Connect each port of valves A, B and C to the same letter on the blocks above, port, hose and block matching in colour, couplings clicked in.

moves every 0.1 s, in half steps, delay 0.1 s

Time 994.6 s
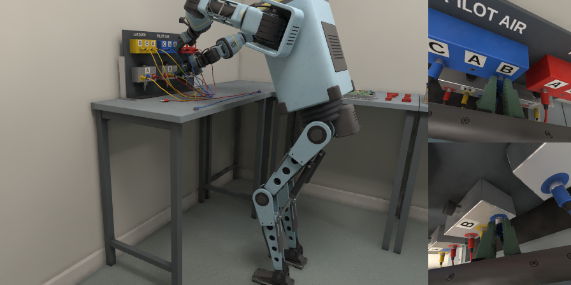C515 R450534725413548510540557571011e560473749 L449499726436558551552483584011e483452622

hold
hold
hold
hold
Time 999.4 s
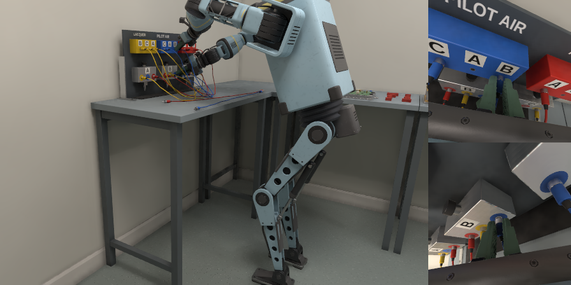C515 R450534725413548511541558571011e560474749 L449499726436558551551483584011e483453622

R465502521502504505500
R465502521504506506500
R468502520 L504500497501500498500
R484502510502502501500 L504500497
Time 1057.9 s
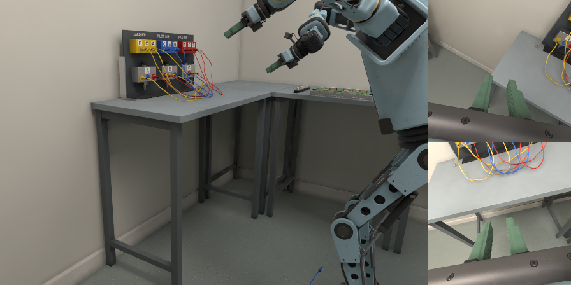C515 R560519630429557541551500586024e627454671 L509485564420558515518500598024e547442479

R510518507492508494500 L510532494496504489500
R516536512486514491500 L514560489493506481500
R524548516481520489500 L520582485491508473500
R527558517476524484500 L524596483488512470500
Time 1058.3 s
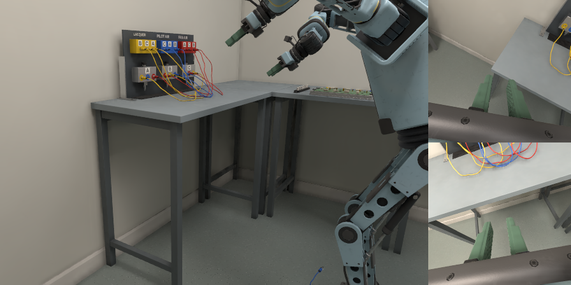C515 R563525632435564542557504582024e627456673 L511494562427566515522502598024e547445478

R527558517475526483500 L527600482489512468500e495526487
R529560518476526486500 L529600481489512468500
R529558518476526486500 L529598481489512468500
R530558517475526483500 L527600480488512465500
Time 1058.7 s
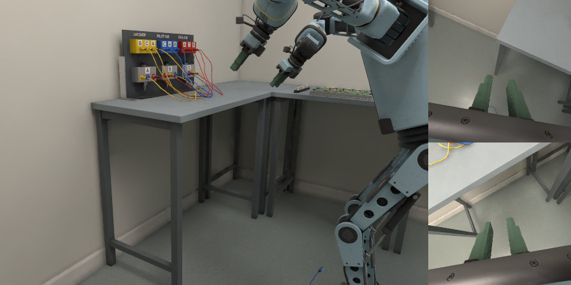C515 R569538636451578540573511568024e629464676 L517516558446583514531504595024e545451475

R528558516475526483500 L527598480488512465500
R530558517476526484500e518530518 L527598480489512468500
R530558517476524486500 L527598480489510468500
R529558514476524486500 L530596479489510468500
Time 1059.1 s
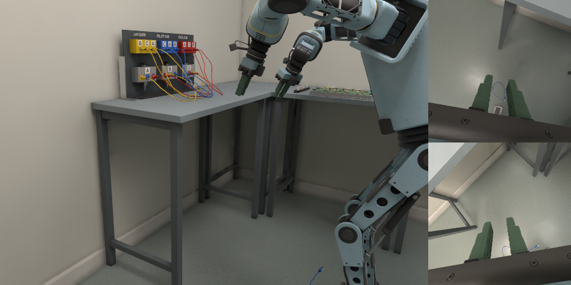C515 R575550639469589532586512550024e633472681 L523538553469595510541504591024e543459475

R528556516475526483500 L530596479489512468500e489548508
R529556514475526483500 L528596478488512470500e489548515
R529556514476526484500 L527596480491510473540e489542523
R529556514476524484500 L527598484493506481540e490544520
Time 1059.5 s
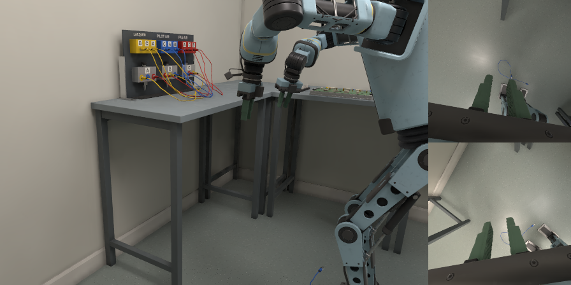C515 R582563642485597519595509531024e638480684 L529559549493600502549502587026e541469477

R529556514476526486540 L527600484496504489537e496564513
R529560514477528487540 L526600483
R527564513481528489540 L525600485
R531580515487530494540 L524602487
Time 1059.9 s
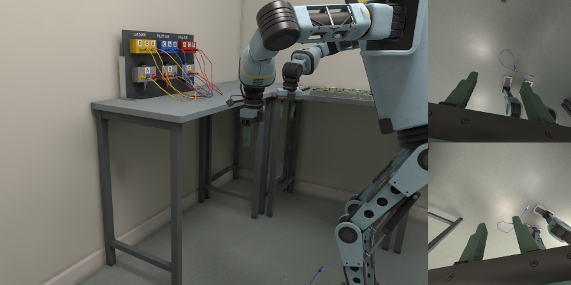C515 R588575645497600504600502510050e644487687 L535581545500600500551500586070e539481481

R532592516495534497540 L526600488500500500500
R534598516498538499529e518550495 L526600488e509568513
R532600516500540500500e515550492 L525602485e514570513
R532602516500538500500e517556488 L525602485
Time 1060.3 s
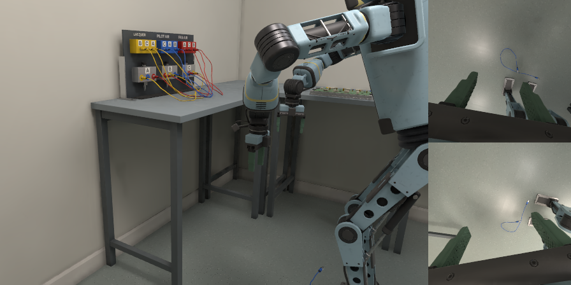C515 R595595648500600500599500483100e648498686 L541603542500600500551500586070e540494485

R532602516499538502500e519558484 L524600487
R534602516499538502500 L526600488
R534602516502538501500 L526600488
R532600516502536501500 L525598485
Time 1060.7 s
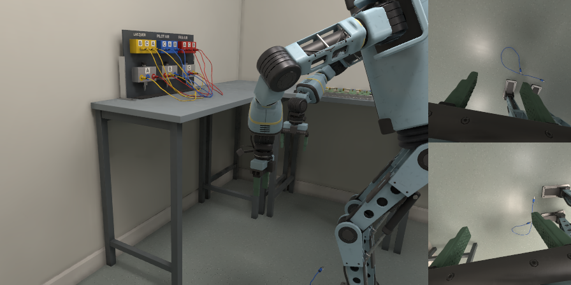C515 R602618652500600500589500455100e652511683 L546625540500600500551500586070e544508490

R529590514500534500500 L521590488
R523566511500526500500 L517568493
R513542506500516500500 L512542494
R505520503500508500500 L504518497
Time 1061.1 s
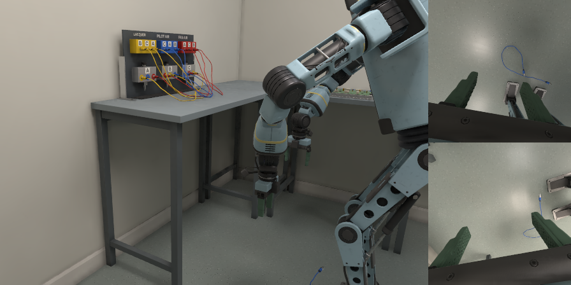C515 R608635654500600500577500437100e655522677 L551642537500600500551500586070e550521496

L501506498
hold
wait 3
R499498502
hold
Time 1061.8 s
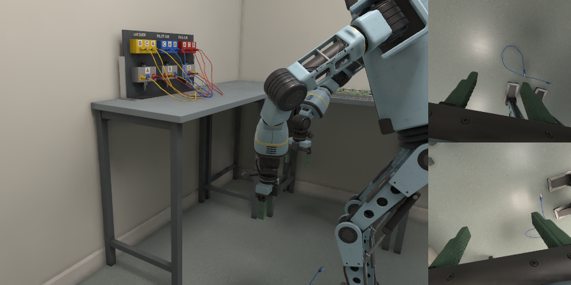C515 R608636654500600500576500435100e655524676 L551644537500600500551500586070e551523496

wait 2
R500502500 L500502500
R501508498 L503508499
R504516497e507522503 L505516498e500518496
R504524497e514534507 L504522497498500499500e496530489
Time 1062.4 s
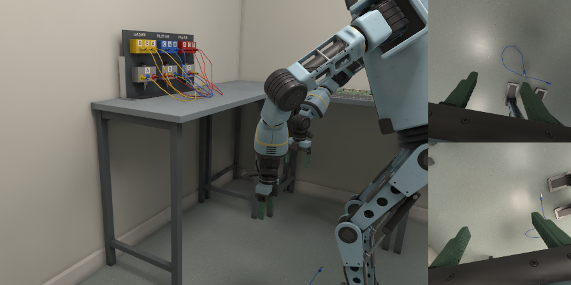C515 R608637654500600500576500435100e655524676 L551645537500600500551500586070e551523497

R506530496e514542509 L504528497e495536487
R500530500500500500500e512542508 L499530502e494538488
R500538500e512550508 L502538501e496546489
R500542500e511554505 L499542502e496548489
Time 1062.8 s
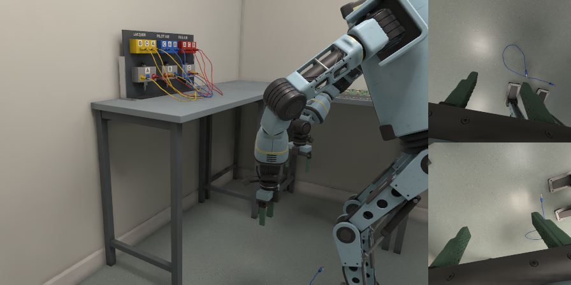C515 R609643654501600500576499435100e658533677 L552651536501600499551500586070e551531495

R499548502e510556503 L498548499e499550493
R500554500e508558497 L497552501e502554496
R500546500e507554499 L497546501e500550496
R497540501e506548501 L499540502e498544495
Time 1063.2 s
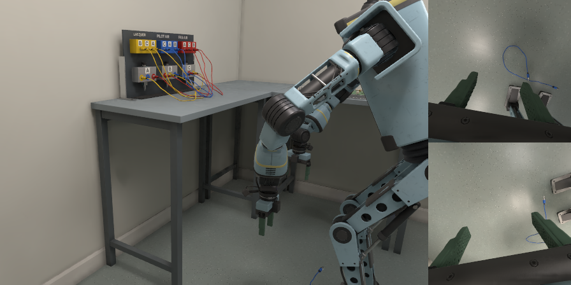C515 R610654654501600499576499435100e660545677 L552662536501600499551500586070e550542493

R499538502e505546503 L499540502e498542495
R500540500e505546503 L500540500e498544495
R497540501e504546502 L500540500e498542495
R499542502e504546500 L500542500e500544496
